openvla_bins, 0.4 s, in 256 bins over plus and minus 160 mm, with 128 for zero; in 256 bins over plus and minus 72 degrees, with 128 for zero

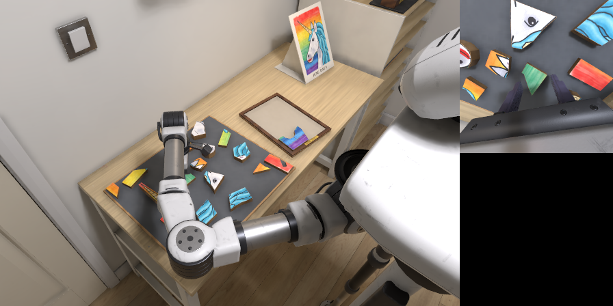R -150 70 1002, -1 67 74, 7 74 -67, 58. Base. Camera 842, 0 -67 -74

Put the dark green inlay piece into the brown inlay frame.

128 137 138 128 128 128 133 128 128 128
